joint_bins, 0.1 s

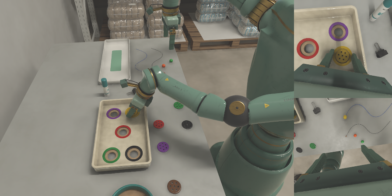R joints 131 61 -112 109 -110 110 -170, 465 -315 206, 0 0 -100, 0 -100 0, 110. L joints 78 -10 -65 43 65 -81 48, 667 -74 30, 41 -17 -89, -42 -91 -2, 55. Torso joints 267. Camera 673 515 656, -9 -72 -69, -99 14 -2

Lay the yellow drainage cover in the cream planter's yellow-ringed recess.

128 128 128 128 128 128 128 255 128 128 128 128 128 128 128 128 128
